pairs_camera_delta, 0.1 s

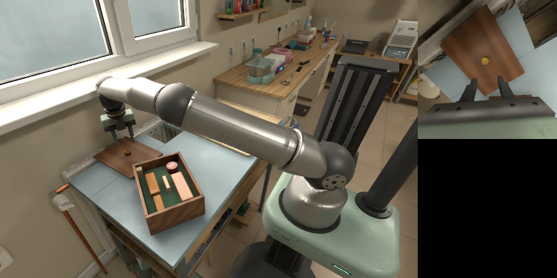R -332 7 858, 2 80 60, 89 -29 36, 46. Base. Camera 625, -1 -80 -60

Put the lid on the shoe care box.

position x=-17 y=+6 z=+37 rotation rx=+0.0 ry=-0.2 rz=+0.4 | base forward=+0 left=+0 turn_left=+0.0
